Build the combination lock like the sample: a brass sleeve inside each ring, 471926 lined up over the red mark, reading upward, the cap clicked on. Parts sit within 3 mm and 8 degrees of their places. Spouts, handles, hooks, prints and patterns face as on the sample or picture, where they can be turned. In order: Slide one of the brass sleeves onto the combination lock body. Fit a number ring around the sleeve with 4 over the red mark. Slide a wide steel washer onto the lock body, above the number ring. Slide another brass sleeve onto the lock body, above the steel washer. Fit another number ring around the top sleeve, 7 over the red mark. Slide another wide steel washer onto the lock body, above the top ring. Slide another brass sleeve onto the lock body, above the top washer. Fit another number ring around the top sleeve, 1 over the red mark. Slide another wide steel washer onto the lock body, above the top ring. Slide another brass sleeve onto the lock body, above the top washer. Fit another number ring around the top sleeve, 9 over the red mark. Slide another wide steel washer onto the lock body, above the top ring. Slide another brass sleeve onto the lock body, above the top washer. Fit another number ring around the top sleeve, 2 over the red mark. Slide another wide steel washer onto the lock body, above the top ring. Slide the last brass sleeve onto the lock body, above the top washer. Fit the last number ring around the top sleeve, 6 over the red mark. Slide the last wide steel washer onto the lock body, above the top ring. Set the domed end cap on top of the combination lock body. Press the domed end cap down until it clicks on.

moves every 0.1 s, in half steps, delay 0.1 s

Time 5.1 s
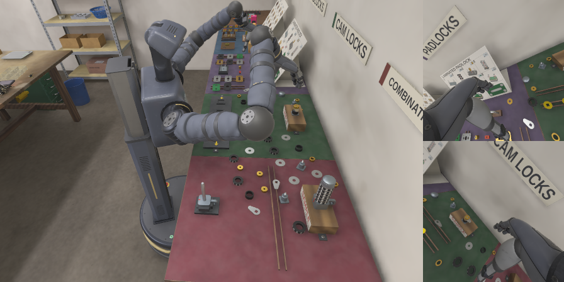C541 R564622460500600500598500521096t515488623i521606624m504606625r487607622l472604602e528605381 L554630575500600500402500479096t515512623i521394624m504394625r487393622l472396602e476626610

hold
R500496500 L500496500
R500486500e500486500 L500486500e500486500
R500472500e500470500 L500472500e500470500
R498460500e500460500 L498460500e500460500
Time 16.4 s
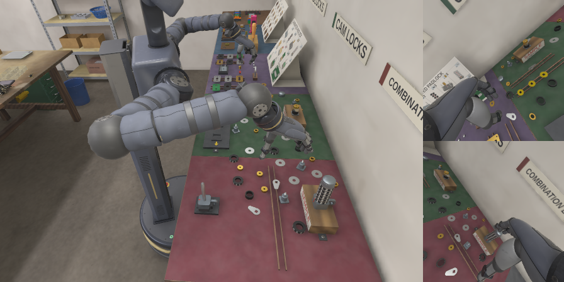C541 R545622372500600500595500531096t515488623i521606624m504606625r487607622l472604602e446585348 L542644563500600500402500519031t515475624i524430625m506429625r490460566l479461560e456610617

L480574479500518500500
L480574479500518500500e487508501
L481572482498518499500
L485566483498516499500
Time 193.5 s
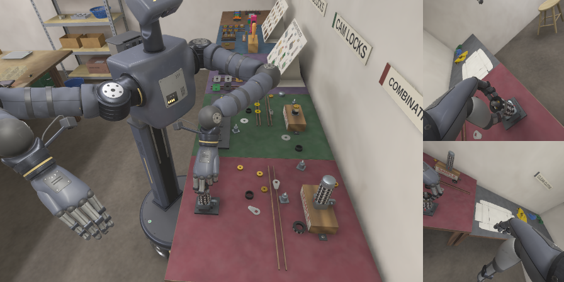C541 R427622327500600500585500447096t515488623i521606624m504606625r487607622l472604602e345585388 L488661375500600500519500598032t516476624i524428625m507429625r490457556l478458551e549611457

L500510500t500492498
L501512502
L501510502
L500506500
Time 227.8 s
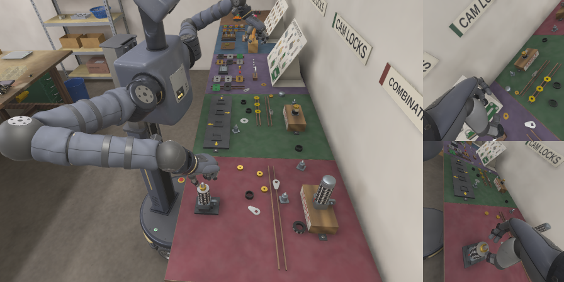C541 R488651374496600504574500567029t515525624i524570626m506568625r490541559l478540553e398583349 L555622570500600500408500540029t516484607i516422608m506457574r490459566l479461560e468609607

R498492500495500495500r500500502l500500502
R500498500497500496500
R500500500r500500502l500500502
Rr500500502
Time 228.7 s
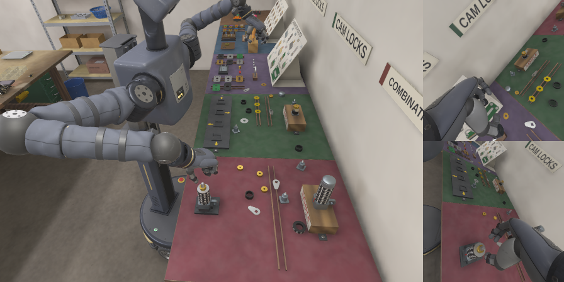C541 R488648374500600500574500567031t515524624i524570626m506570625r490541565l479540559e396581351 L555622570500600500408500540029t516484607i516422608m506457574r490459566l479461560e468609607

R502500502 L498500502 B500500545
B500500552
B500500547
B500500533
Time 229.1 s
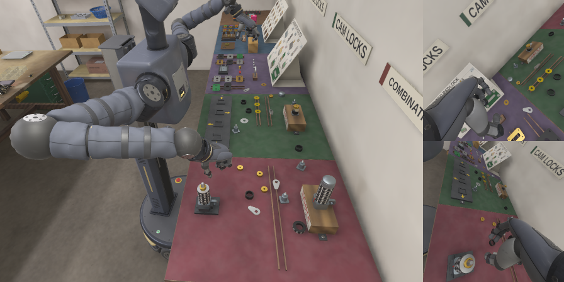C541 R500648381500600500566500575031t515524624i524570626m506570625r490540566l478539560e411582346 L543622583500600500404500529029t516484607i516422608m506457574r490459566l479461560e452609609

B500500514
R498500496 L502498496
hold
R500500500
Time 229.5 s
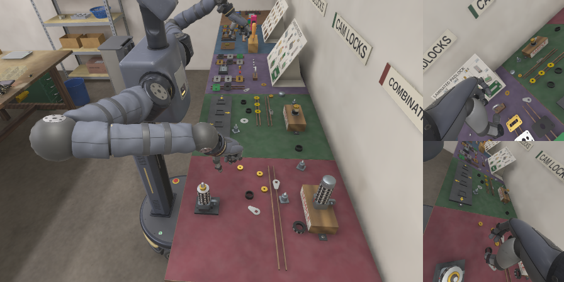C541 R506648385500600500561500579031t515524624i524570626m506570625r490540566l478539560e419581345 L536622589500600500403500523029t516484607i516422608m506457574r490459566l479461560e443609610

hold
hold
hold
hold
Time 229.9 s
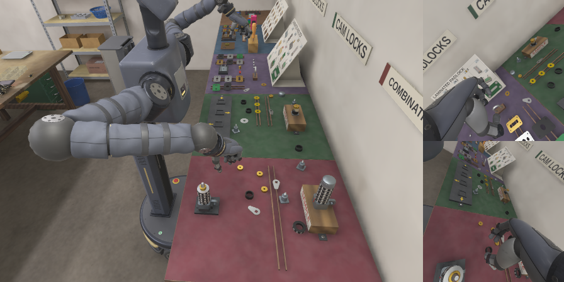C541 R505648385500600500561500579031t515524624i524570626m506570625r490540566l478539560e419581345 L537622589500600500403500523029t516484607i516422608m506457574r490459566l479461560e444609610

R506502496500506500500t500492500i500508499m500508500
R512504492500512500500t500491500i500509499m500509500
R518506490500520500500i500507500
R522510488500526500500
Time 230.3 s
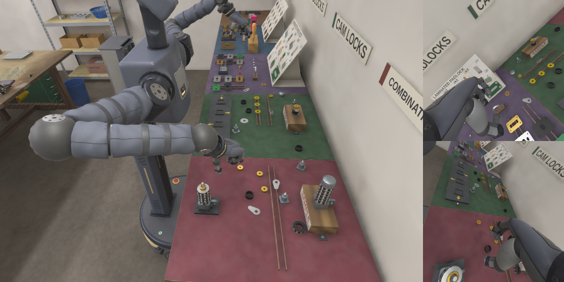C541 R507649384500600500566500575045t515517624i524577625m506577625r490540566l478539560e419581345 L537622589500600500403500523029t516484607i516422608m506457574r490459566l479461560e444609610

R528512485500532500500
R532512481500536500500
R532512481498536500500
R532512481498536498500
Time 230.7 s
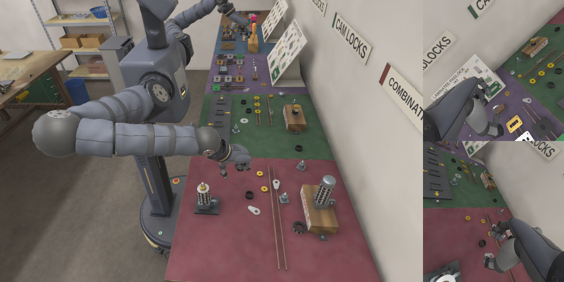C541 R514652380500600500583500556049t515515624i524579626m506579625r490540566l478539560e422579345 L537622589500600500403500523029t516484607i516422608m506457574r490459566l479461560e444609610

R530512483500536498500
R530512483500536500500e534466505
R532514481500536500500e542462507
R532514483500536500500e542472505
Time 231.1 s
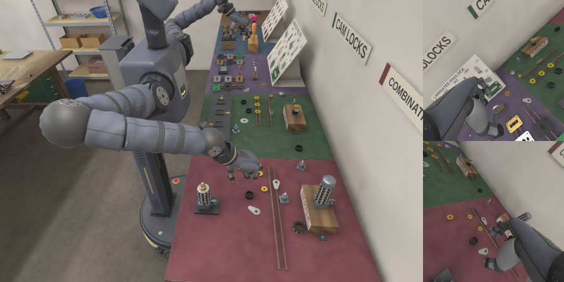C541 R521655376500600500595500532049t515515624i524579626m506579625r490540566l478539560e429573345 L537622589500600500403500523029t516484607i516422608m506457574r490459566l479461560e444609610

R532512483500536500500
R532512483500536498500
R532512481500536498500
R532512481500538500500
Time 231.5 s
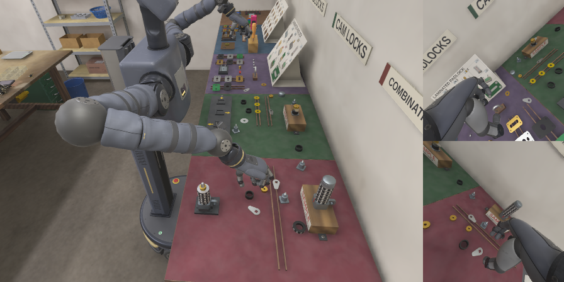C541 R528658372500600500600500505049t515515624i524579626m506579625r490540566l478539560e437572344 L537622589500600500403500523029t516484607i516422608m506457574r490459566l479461560e444609610

R532512481500538500500
R532514483500536500500
R530512485500532500500
R526510482498530500500e526550486
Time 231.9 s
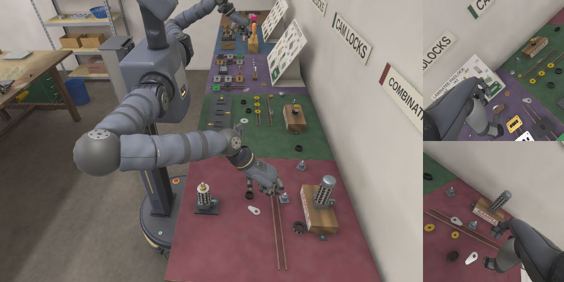C541 R535660368499600500597501477049t515515624i524579626m506579625r490540566l478539560e442587338 L537622589500600500403500523029t516484607i516422608m506457574r490459566l479461560e444609610

R524510480498532498500e538494499
R528512483500534498500e556456509
R534512485500534500500e570450515
R534514487500536500500
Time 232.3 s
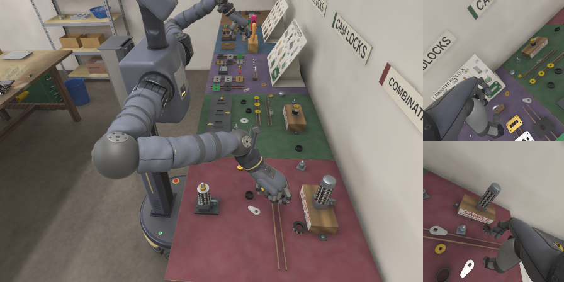C541 R541663364500600500589500454049t515515624i524579626m506579625r490540566l478539560e451588338 L536622589500600500403500523029t516484607i516422608m506457574r490459566l479461560e444609610

R532514485500536500500
R532514481500536500500
R532512481500536500500e568470527
R532512483500536500500e564476527
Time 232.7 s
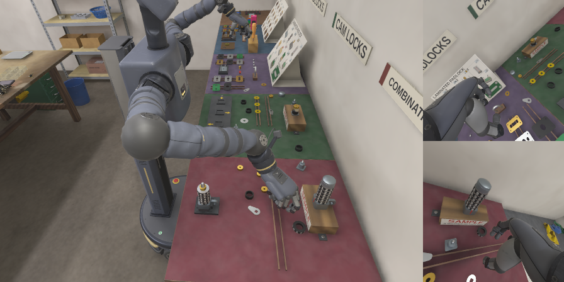C541 R549666360500600500572500431049t515515624i524579626m506579625r490540566l478539560e466580342 L537622589500600500403500523029t516484607i516422608m506457574r490459566l479461560e444609610

R532512483500536500500e560488525
R530514483500536500500e558494525
R530514481500536500500
R532518481500534500500
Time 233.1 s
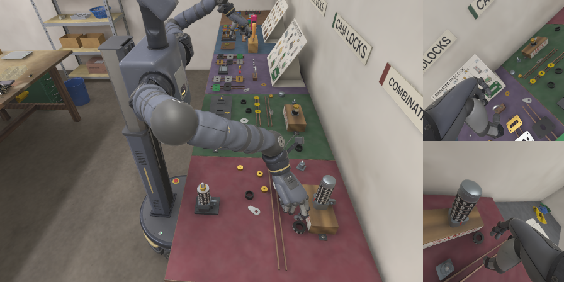C541 R556669356500600500550500414049t515515624i524579626m506579625r490540566l478539560e480577348 L537622589500600500403500523029t516484607i516422608m506457574r490459566l479461560e444609610

R530522483498534498500
R526528484498532500500
R522532488500524500500
R514530492500516500500
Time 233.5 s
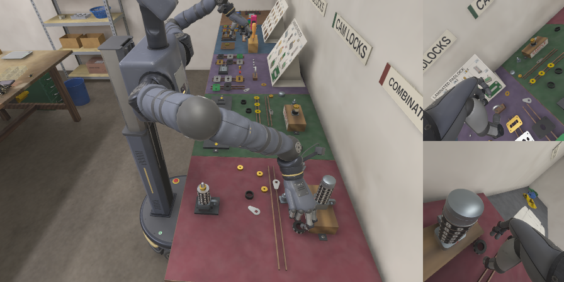C541 R562675352500600500527500404049t515515624i524579626m506579625r490540566l478539560e492579354 L537622589500600500403500523029t516484607i516422608m506457574r490459566l479461560e444609610

R508524494500510500500
R504516498
R500508500
hold
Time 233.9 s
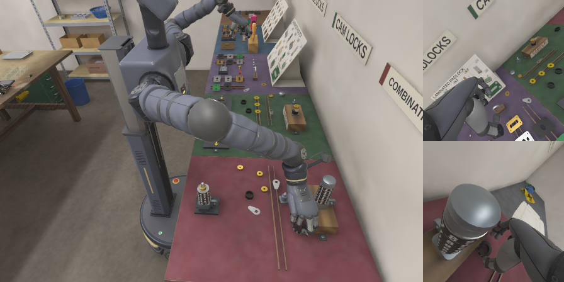C541 R564679351499600500521500402049t515515624i524579626m506579625r490540566l478539560e497583356 L537622589500600500403500523029t516484607i516422608m506457574r490459566l479461560e444609610

hold
hold
R500514500
R500526500500500498500
R500528498
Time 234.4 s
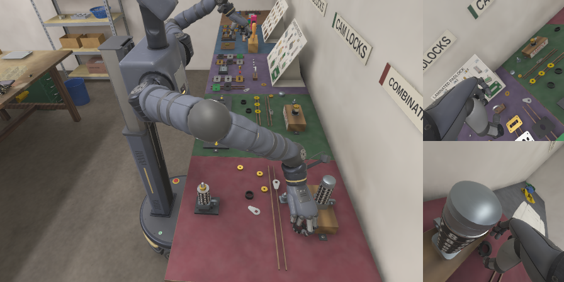C541 R564681351500600500521500402049t515515624i524579626m506579625r490540566l478539560e498583356 L537622589500600500403500523029t516484607i516422608m506457574r490459566l479461560e444609610

R500524498
R500518500e512502510
R500514502e514494514
R500506500
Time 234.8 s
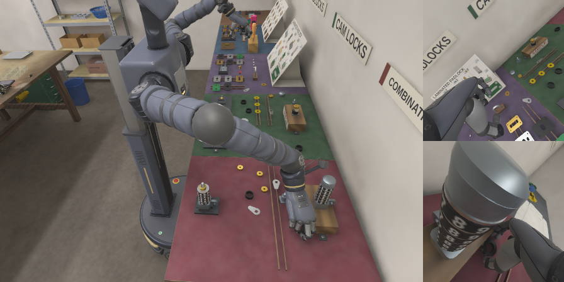C541 R564686351500600500521500402049t515515624i524579626m506579625r490540566l478539560e500586357 L537622589500600500403500523029t516484607i516422608m506457574r490459566l479461560e444609610

R500502500
hold
hold
Rt500509500i500491500m500492500
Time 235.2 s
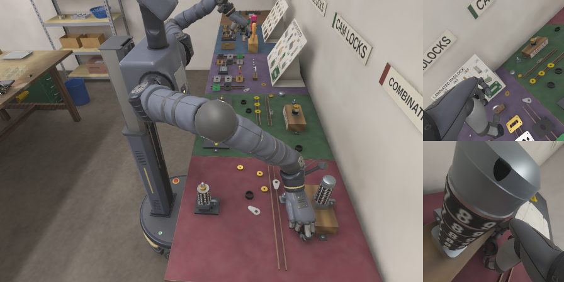C541 R564687351501600500521500402049t515515624i524579626m506579625r490540566l478539560e501585358 L537622589500600500403500523029t516484607i516422608m506457574r490459566l479461560e444609610

Rt500503500i500498500m500499500
Rt500508499i499496499m500497499r500500499l501501499
Rt501513498i499494499m500495499r500500497l501500497
Rt501515497i499492499m500492499l501500497
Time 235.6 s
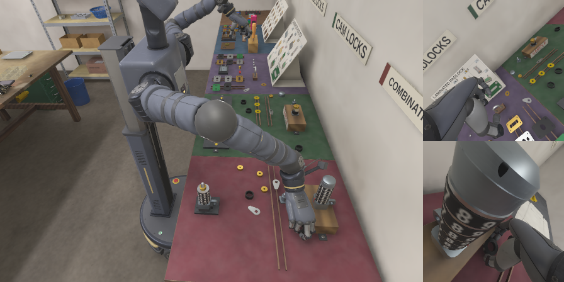C541 R564687351500600500521500402040t515520624i524575625m506575625r490540566l478539560e501585358 L537622589500600500403500523029t516484607i516422608m506457574r490459566l479461560e444609610

Rr500500497l501500497
Rt501512498i499492499m500494499r500500497l501501497
Rm500493498
Rr500500497l500500498
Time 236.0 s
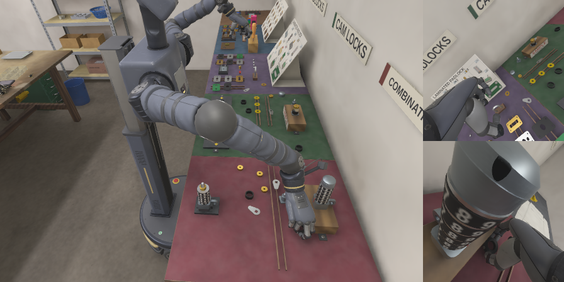C541 R564687351500600500521500402032t515525624i523572625m506572625r490540562l479539556e501585358 L537622589500600500403500523029t516484607i516422608m506457574r490459566l479461560e444609610

Rt501512497l500500498
Rr500501497l500500498
R498498500
R494496500l500501498
R494488500
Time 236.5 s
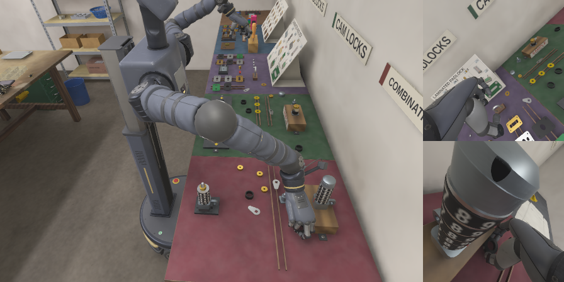C541 R564687351500600500521500402032t515525624i523571626m506572625r490541558l479540553e501585358 L537622589500600500403500523029t516484607i516422608m506457574r490459566l479461560e444609610

R496478500r500501499
R496472502500498500500
R494468502500496500500
R484468504500488500500t500513497r499501499l500501500
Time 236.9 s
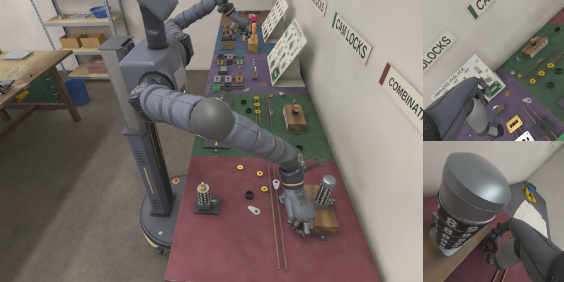C541 R563683351501600500522500402032t515525624i523571626m506572625r490542557l478541551e498582357 L537622589500600500403500523029t516484607i516422608m506457574r490459566l479461560e444609610

R472472507500478502500
R462476511500470502500
R456478513500466500500
R454478513500464500500
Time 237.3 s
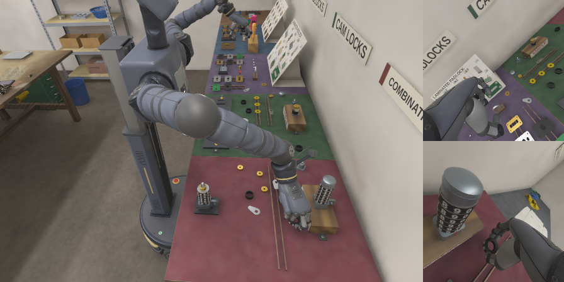C541 R557676353500600500537500407032t515525624i523571626m506572625r490542556l478542551e490578353 L537622589500600500403500523029t516484607i516422608m506457574r490459566l479461560e444609610

R452478513500462500500
R452478515500462500500
R452478515500464500500
R454478513500464500500
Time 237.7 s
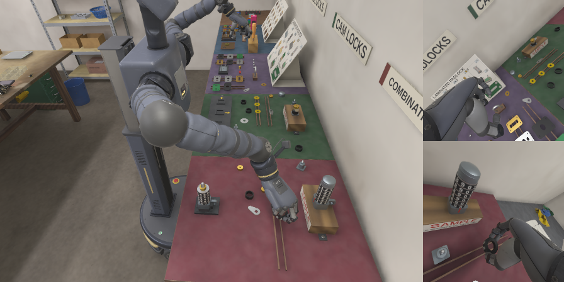C541 R547671356500600500562499421032t515525624i523571626m506572625r490542556l478542551e473576345 L537622589500600500403500523029t516484607i516422608m506457574r490459566l479461560e444609610

R454478513500462500500e410514478
R452478515500462502500e414508486
R452478517502462502500e420496497
R454478515500462500500e434464513
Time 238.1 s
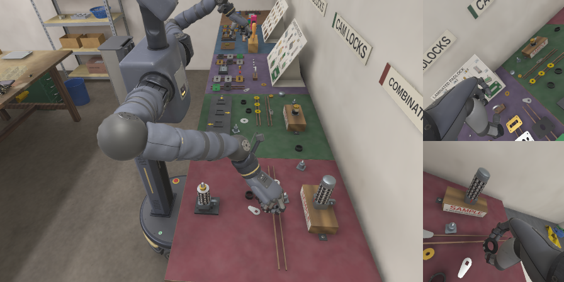C541 R536666359500600499582500442032t515525624i523571626m506572625r490542556l478542551e453579341 L537622589500600500403500523029t516484607i516422608m506457574r490459566l479461560e444609610

R454478513500464500500
R452476513500464502500
R452476513500464500500
R452478513500464500500
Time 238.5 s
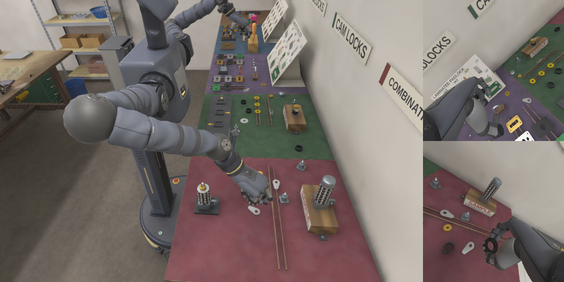C541 R526662363500600500595500468032t515525624i523571626m506572625r490542556l478542551e440568346 L537622589500600500403500523029t516484607i516422608m506457574r490459566l479461560e444609610

R452478513500462502500
R454478515500462502500t502513497r500501500
R456478515500462500500
R454478515502462500500
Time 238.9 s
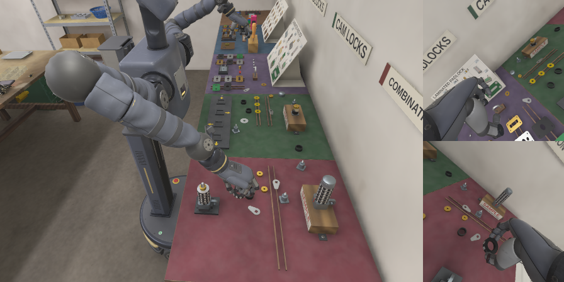C541 R515657366500600499600500497032t515525624i523571626m506572625r490543556l478542551e436551358 L537622589500600500403500523029t516484607i516422608m506457574r490459566l479461560e444609610

R452478515502464500500e513446562
R454478515502464500500e483474538
R456480515502464500500e456496517
R454480513500464502500e442508509
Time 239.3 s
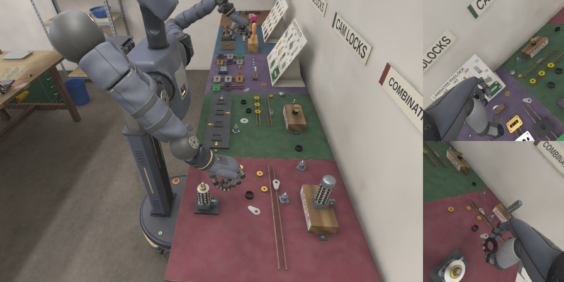C541 R505651370501600500597499525032t515525624i523571626m506572625r490543556l478542551e435540371 L537622589500600500403500523029t516484607i516422608m506457574r490459566l479461560e444609610

R452478513500462502500e436514509
R456478513500464502500e438518507
R462482511500468500500e446518505
R468486509500472500500e460516503
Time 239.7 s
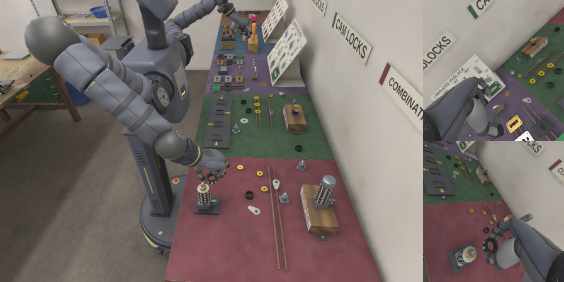C541 R494647373500600500586500551032t515525624i523571626m506572625r490543556l478542551e421543373 L537622589500600500403500523029t516484607i516422608m506457574r490459566l479461560e444609610

R478490506500478502500e478510502
R488492504500486502500e488506502
R492494504e486506502
R494496502502498500500
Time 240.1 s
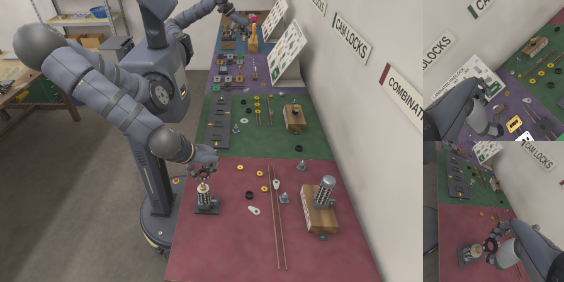C541 R489644374500600499576500565032t515525624i523571626m506572625r490543556l478542551e415546373 L537622589500600500403500523029t516484607i516422608m506457574r490459566l479461560e444609610

hold
R500500500
hold
hold
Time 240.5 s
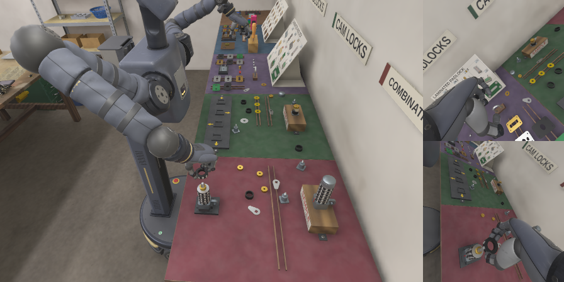C541 R488644374500600500576500566032t515525624i523571626m506572625r490543556l478542551e413546373 L537622589500600500403500523029t516484607i516422608m506457574r490459566l479461560e444609610

hold
hold
R498516500500498500500e496514486
R498532500498494500500e495528470
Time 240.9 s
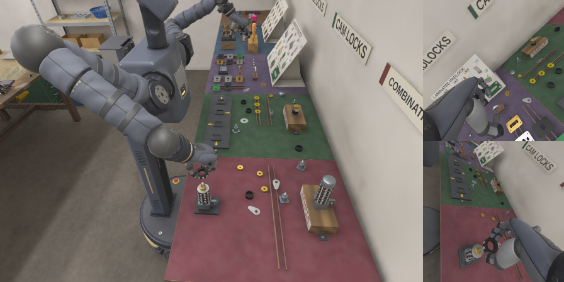C541 R488644375500600500575500566032t515525624i523571626m506572625r490543556l478542551e413546373 L537622589500600500403500523029t516484607i516422608m506457574r490459566l479461560e444609610

R498538500
R498540498
R500540500
R500536500
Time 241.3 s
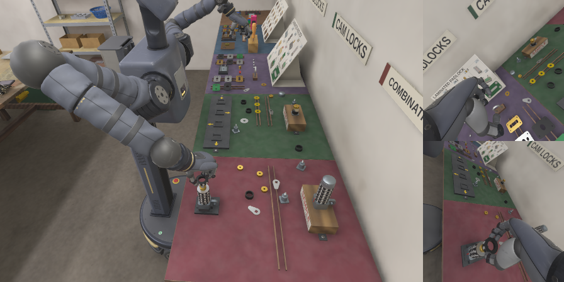C541 R487653374500600500574500567032t515525624i523571626m506572625r490543556l478542551e414551367 L537622589500600500403500523029t516484607i516422608m506457574r490459566l479461560e444609610

R500524500500500500500
R500514500
R500508500
R500508500
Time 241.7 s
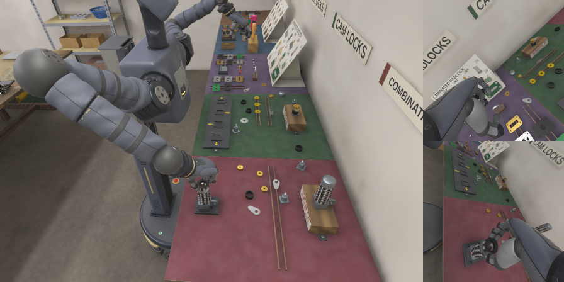C541 R487658374500600500574500567032t515525624i523571626m506572625r490543556l478542551e416554363 L537622589500600500403500523029t516484607i516422608m506457574r490459566l479461560e444609610

R500510500
R500512500
R500510500
R500506500
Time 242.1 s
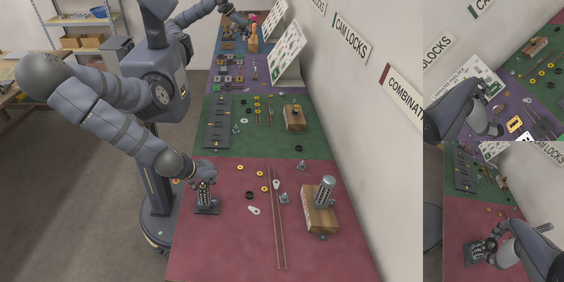C541 R487660374500600500574500567032t515525624i523571626m506572625r490543556l478542551e417555361 L537622589500600500403500523029t516484607i516422608m506457574r490459566l479461560e444609610

hold
hold
Rt500509498i500495499m500496499
R500498500t500503500i500498500m500499500
R500494500t500499500i500501500m500501500
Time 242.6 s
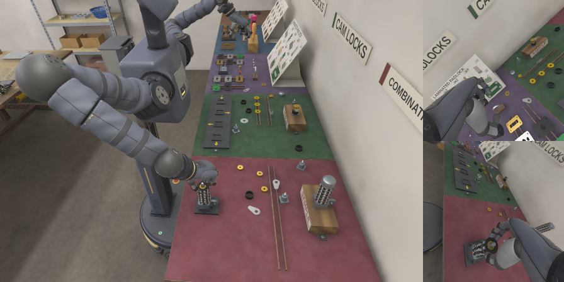C541 R487661374500600500574500567032t515525624i524571626m506572625r490543556l478542551e418556361 L537622589500600500403500523029t516484607i516422608m506457574r490459566l479461560e444609610

R500488500t500498500i500502500m500502500
R500476500t500497500i500504500m500503500
R500464500t500496500i500504500m500504500
R500446502t500493500i500505500m500505500r500498503l501498502
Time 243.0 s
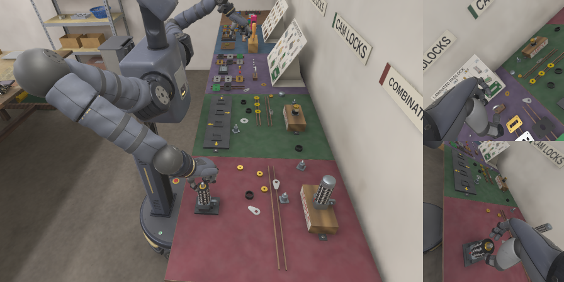C541 R487657374500600500574500567038t515522624i524575626m506575625r490543556l478542551e417554363 L537622589500600500403500523029t516484607i516422608m506457574r490459566l479461560e444609610

R500432502m500503500r500499503l501497503e463484541
R500428500r500498506l500498505e451500535
R498434500r500500504e452512525
R500446498r500500504l501500503e462516515
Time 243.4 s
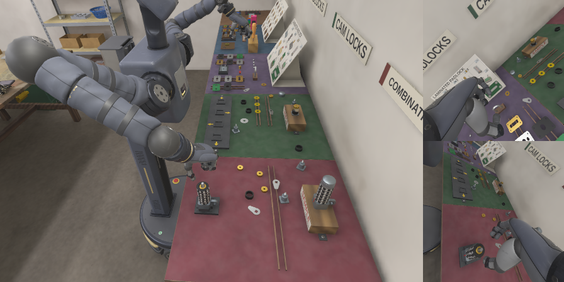C541 R487642375500600499574500567048t515516624i524579626m506579625r490541561l478539555e409551371 L537622589500600500403500523029t516484607i516422608m506457574r490459566l479461560e444609610

R500460498r500500502l501500502e472516507
R500478500r500500502e486510504
Rr500500502l500500502
hold
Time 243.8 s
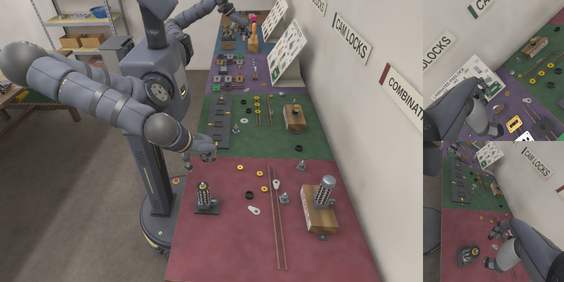C541 R487635375500600500574500567048t515515624i524579626m506579625r490541564l479539558e402554374 L537622589500600500403500523029t516484607i516422608m506457574r490459566l479461560e444609610

Rr500499501
Rr500499501
R504500500502500498500
R512496500502502492500
R522490498502504486500e496504498
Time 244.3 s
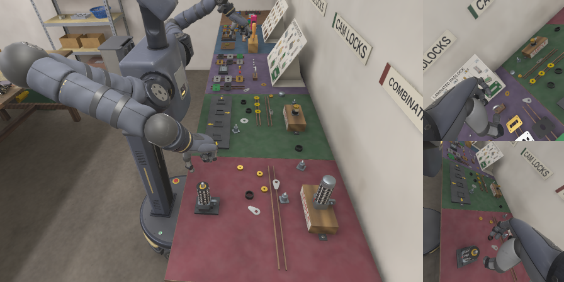C541 R488635375501600501574499567048t515515624i524579626m506579625r490540566l478539559e403554373 L537622589500600500403500523029t516484607i516422608m506457574r490459566l479461560e444609610

R532484499504506480500e500502498
R544478497504508474500e496508494
R552470493505510468500e494516490
R558462485507514464500e492518488
